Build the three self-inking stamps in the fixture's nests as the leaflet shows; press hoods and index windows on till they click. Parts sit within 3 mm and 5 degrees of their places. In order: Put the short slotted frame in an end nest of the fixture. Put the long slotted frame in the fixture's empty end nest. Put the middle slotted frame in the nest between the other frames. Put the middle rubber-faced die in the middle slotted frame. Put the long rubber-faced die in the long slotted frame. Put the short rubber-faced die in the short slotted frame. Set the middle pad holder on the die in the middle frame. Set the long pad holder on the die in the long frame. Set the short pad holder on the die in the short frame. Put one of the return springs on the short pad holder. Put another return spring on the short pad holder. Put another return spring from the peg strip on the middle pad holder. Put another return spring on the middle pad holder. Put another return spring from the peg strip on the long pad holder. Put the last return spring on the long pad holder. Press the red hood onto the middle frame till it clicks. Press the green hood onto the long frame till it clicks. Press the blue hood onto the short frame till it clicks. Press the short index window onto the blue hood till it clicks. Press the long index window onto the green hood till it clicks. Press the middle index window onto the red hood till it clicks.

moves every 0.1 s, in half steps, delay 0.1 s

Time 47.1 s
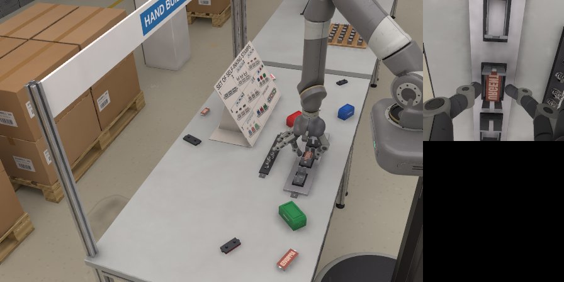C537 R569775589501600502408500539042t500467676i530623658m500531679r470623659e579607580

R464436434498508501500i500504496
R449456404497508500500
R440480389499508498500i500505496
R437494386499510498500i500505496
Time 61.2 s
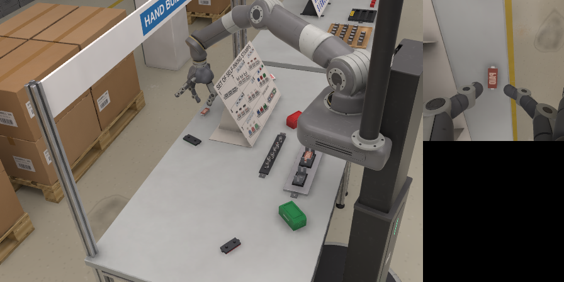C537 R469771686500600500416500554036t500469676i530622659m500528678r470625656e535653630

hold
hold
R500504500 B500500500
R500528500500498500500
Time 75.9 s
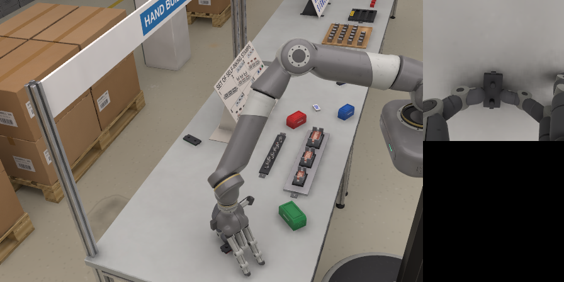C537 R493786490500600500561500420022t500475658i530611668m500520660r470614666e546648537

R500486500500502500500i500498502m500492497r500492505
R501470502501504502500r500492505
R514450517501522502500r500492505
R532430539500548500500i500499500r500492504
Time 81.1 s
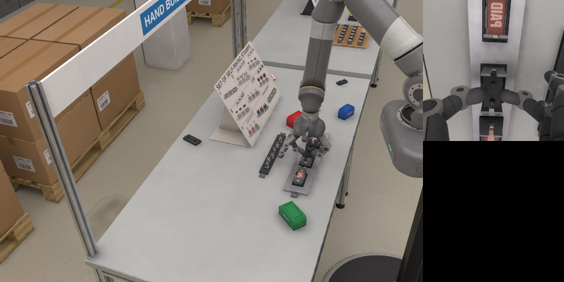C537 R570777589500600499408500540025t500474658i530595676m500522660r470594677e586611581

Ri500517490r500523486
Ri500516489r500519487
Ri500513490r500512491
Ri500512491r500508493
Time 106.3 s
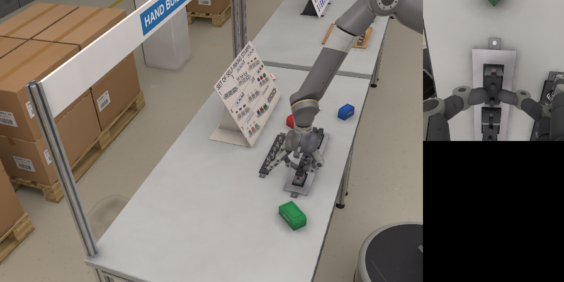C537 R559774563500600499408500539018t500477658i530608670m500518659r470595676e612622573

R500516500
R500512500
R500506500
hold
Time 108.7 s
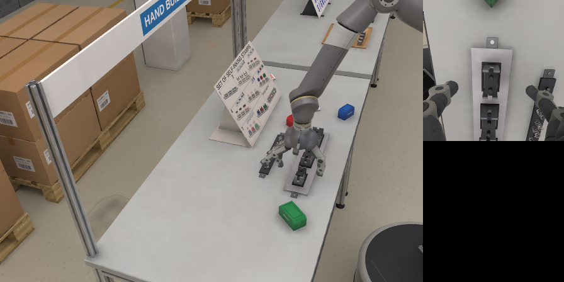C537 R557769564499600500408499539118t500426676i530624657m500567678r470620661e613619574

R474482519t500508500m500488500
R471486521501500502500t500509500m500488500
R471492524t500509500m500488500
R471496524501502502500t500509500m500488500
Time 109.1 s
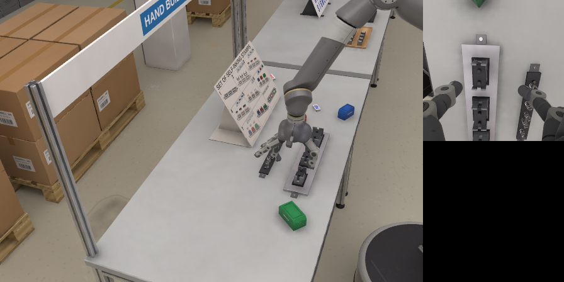C537 R552765568498600500408498540095t500434676i530624657m500552678r470620661e614618576

R468498524501502502500t500509500m500488500
R468498524t500510500m500488500
R471498524501500502500t500510500m500488500
R471500524503502503500t500511500m500488500
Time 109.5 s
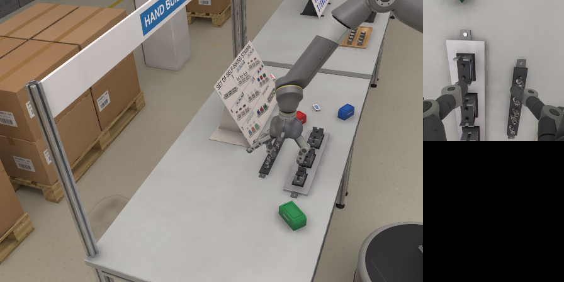C537 R545764573497600501409497541072t500444676i530624657m500538678r470620661e612621579

R468500524t500511500m500488500
R467502522500500503500t500512500m500495500
R468504524500500503500t500512500m500495500
R471506524503500503500t500512500m500497500
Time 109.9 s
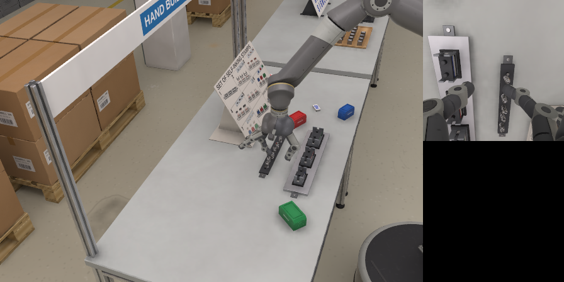C537 R538764578496600502409495541047t500456676i530624657m500525678r470620661e610625581

R474510522t500513500
R477512516501502502500t500513500m500498500
R486512511t500502499i500499501m500495499r500504496
R494510505t500504498i500496504m500491497r500502499
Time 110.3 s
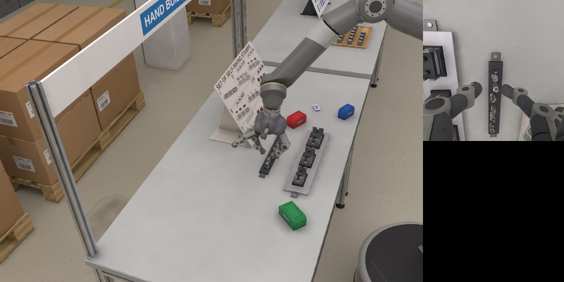C537 R532766583495600503409494542030t500470676i530624657m500523678r470620661e608630582

R498506501t500502500i500501500m500499500r500505496
Rt500506499i500499501m500498499r500504497
Rt500508499i500494505m500495499r500498501
Rt500499500i500501499m500503501r500501498
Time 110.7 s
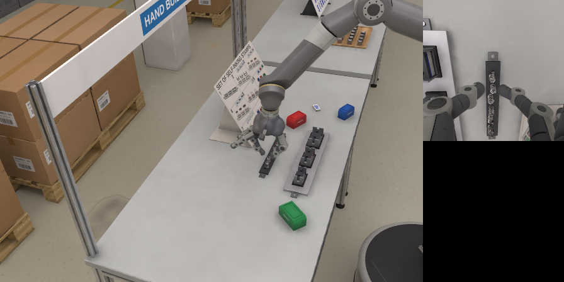C537 R531768584494600503410494542022t500473675i530624658m500518677r470623658e607632582

R500502500t500500501m500505502r500503497
R500520500t500499501r500505496
R501536502r500505496
R501536502r500505496
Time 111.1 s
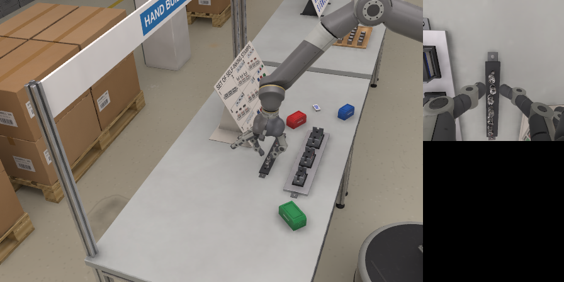C537 R531769584494600503410494542023t500475676i530624658m500521678r470620661e607633582

R500528500
R500522500
R500522500t500504500m500495500
R500518500t500505500m500494500
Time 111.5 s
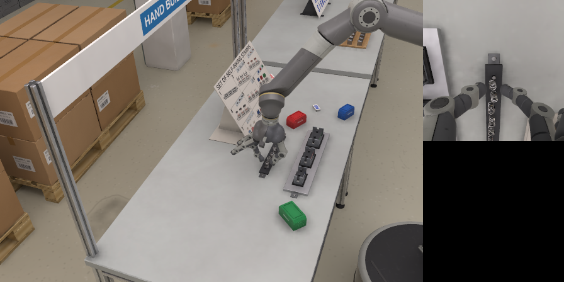C537 R531776584495600503410494542023t500476676i530624657m500522678r470624657e605638582

R500510500t500505500
Rt500505500m500494500
Rt500505500m500494500
Rt500501500m500499499
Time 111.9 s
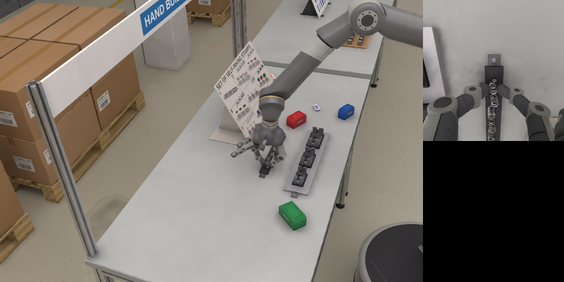C537 R531779584494600503410494542013t500480676i530624657m500516679r470625657e604640582

Rt500502499i500498502m500495498r500498502
Rt500503498i500493506m500493496r500494505
Rt500504498m500492497r500493506
Ri500492506r500493506
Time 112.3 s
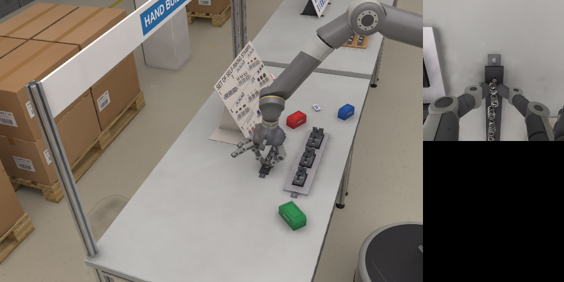C537 R531779584494600503410494542011t500481676i530623659m500515678r470623658e604640582

R500498500i500493506m500494498r500492506
R500494500t500504499i500492505
R500482500i500493505r500496503
R505466496i500497502r500496503
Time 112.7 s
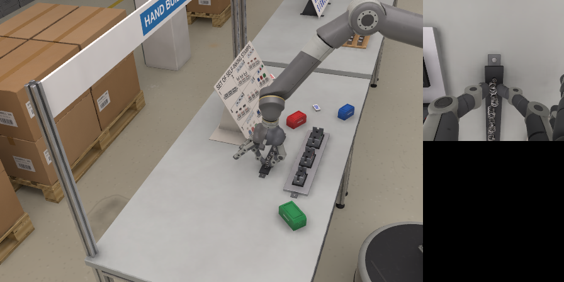C537 R531779584494600503410494542010t500481676i530613666m500514678r470613666e604639582

R520446481501498502500i500495503r500496503
R541436461i500497502r500498501e530428486
R564450439500498500500
R581472425500496500500i500498501
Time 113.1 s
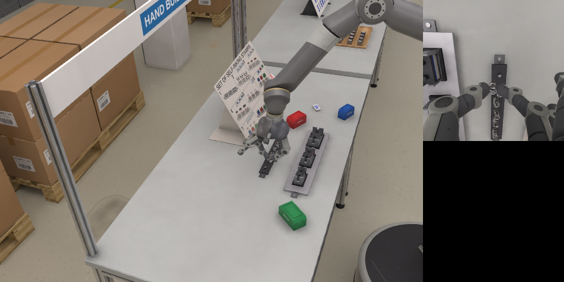C537 R535768580493600504409492541010t500481676i530607670m500514678r470610669e609628580

R583488421r500498501
R574496429500498497500r500496502
R555500450500498497500
R533500470
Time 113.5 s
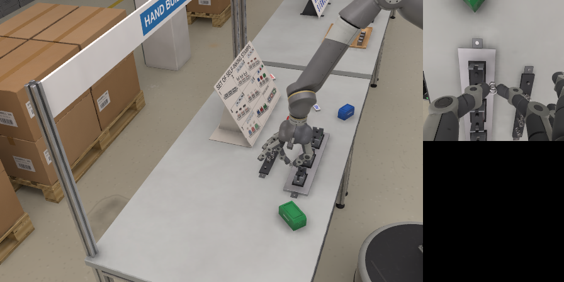C537 R553764563493600504408492539010t500481676i530605671m500514678r470608669e615615571

R514500486
hold
hold
hold
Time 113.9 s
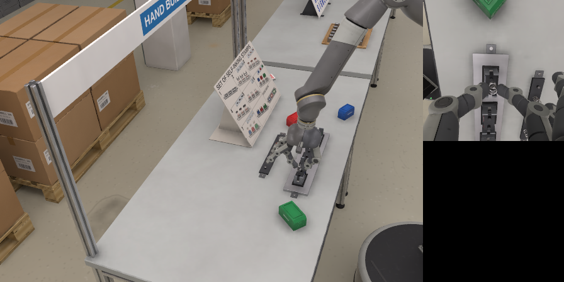C537 R557764559493600504408492539010t500481676i530605671m500514678r470606670e617613567

R502512499499500498500
R503522497499500496500
R502522499
R500516500
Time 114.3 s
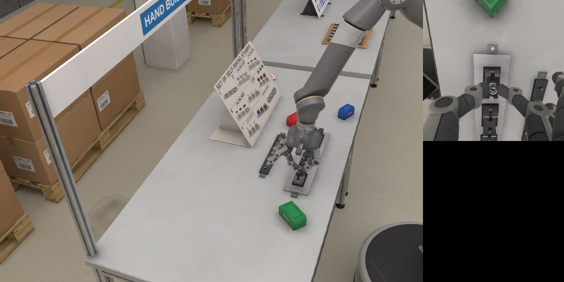C537 R557767559495600503408494539010t500481676i530605671m500514678r470606670e615616568

R501514502
R500512500
R500508500
hold
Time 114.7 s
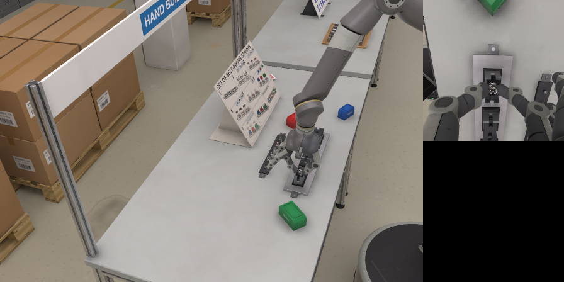C537 R557770559495600503408495539010t500481676i530605671m500514678r470606670e613618568

hold
Rm500496499r500499500
Rt500501500m500499500r500499500
Rt500499500m500501500r500501500
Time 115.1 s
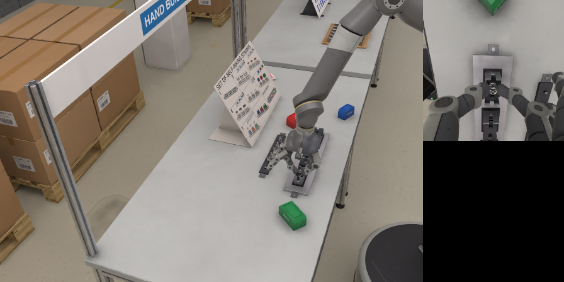C537 R558770559495600503408494539010t500482676i530605671m500515678r470605671e613618568

Rt500497500m500502500r500501500
Rt500496500m500503500
Rt500495500m500504500
Rt500497500i500505497m500504500r500505497
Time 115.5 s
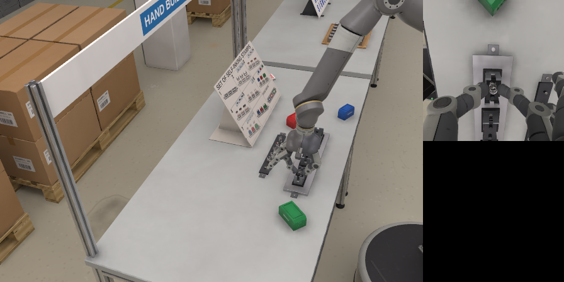C537 R558770559495600503408494539016t500479676i530605671m500517678r470606670e613618568

Ri500512492r500511492
Ri500515490m500502500r500514490
Ri500513490r500512491
R500498500i500508493r500508493
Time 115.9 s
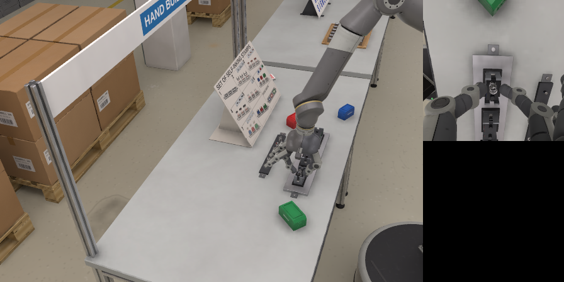C537 R558770559495600503408494539021t500476676i530618663m500521678r470617663e613618568

R500486500i500504496r500505496
R497470503t500499500m500501500
R487450519i500505496
R472438539i500505496
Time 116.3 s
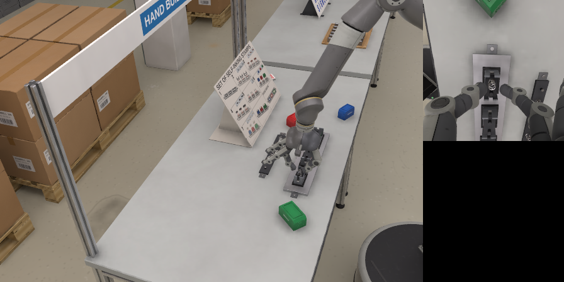C537 R557766560495600503408494539022t500476676i530619662m500521679r470625657e615616568

R453452562498502501500i500505496
R437478581
R430496591500502500500
R432508590500504500500i500502498
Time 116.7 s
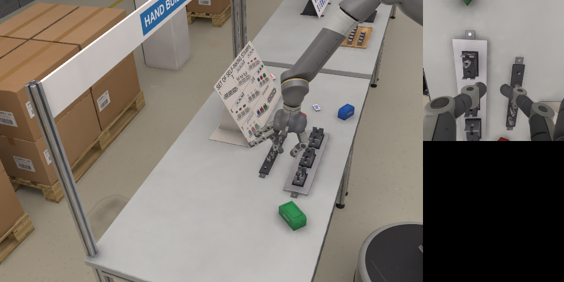C537 R545757575494600503408494540023t500476676i530623658m500522679r470624657e617614576

R442530577i500502498
R454546561501502502500e472562536
R472546536
R489534512
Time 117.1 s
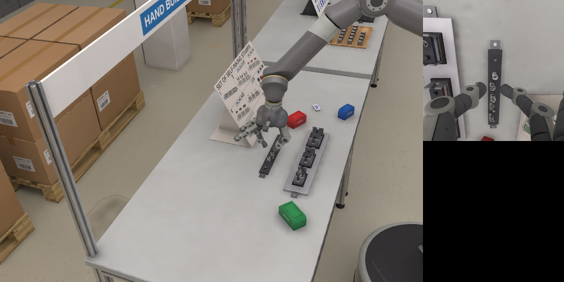C537 R533764590495600503409494542023t500476676i530623659m500522679r470624657e610627586

R498518501i500503497
hold
hold
hold
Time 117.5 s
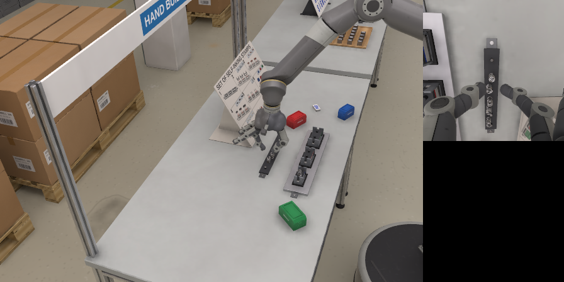C537 R533768591494600503409494542023t500476676i530623659m500522679r470624657e609631587

R502520499
R500538497
R499538498
R498526501
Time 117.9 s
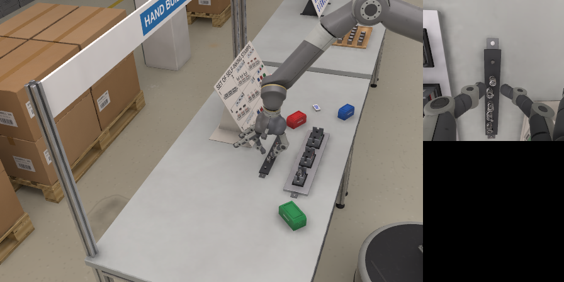C537 R533773591494600503409494542023t500476676i530622659m500522679r470624657e607634587

R503522500
R500522500t500505500i500502498m500495500
R500518500m500494500
R500510500t500505500m500494500
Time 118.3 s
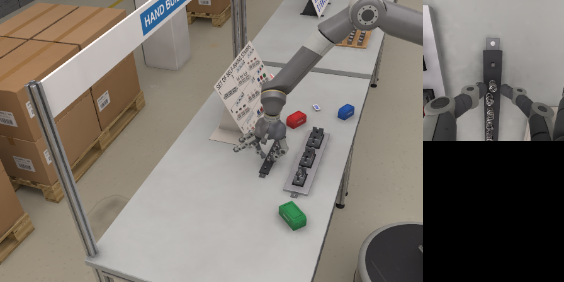C537 R533778591494600503409493542020t500477676i530622659m500520679r470624657e606638587

R500502500t500505500m500494500
Rt500505500m500494500
Rt500502500m500497499
Rt500503498i500502498m500494497r500498501
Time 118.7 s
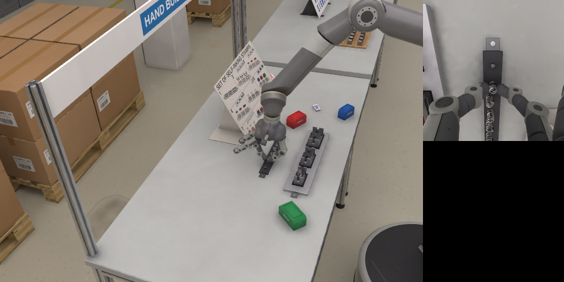C537 R533779591494600503409493542011t500482676i530621660m500515679r470624657e605639587

Rt500504498i500499501m500493496r500495505
Rt500505498i500496503m500492497r500493506
Ri500496504r500492506
R500498500i500496503r500492506
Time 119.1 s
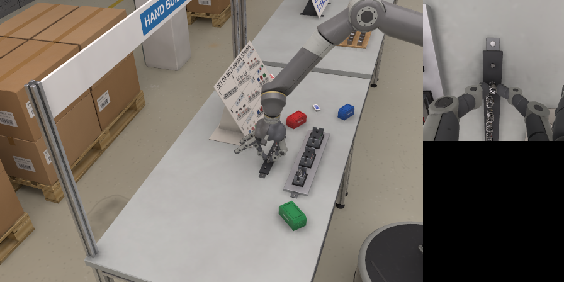C537 R533779591494600503409493542010t500482676i530618663m500514678r470619662e605639587

R500494500i500495503r500493505
R500482500i500497502r500492505
R505466496
R522448479
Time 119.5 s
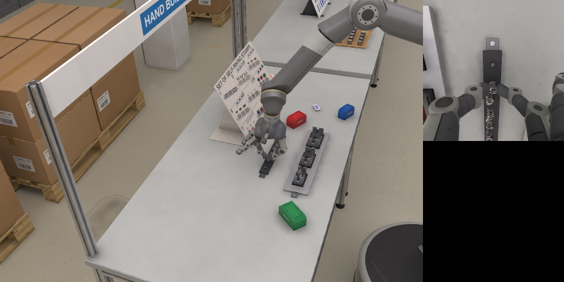C537 R533776591494600503409493542010t500482676i530610669m500515678r470610668e606637587

R542436460501498502500i500504497r500497502
R566448435
R583472421500498500500
R584490420499496498500
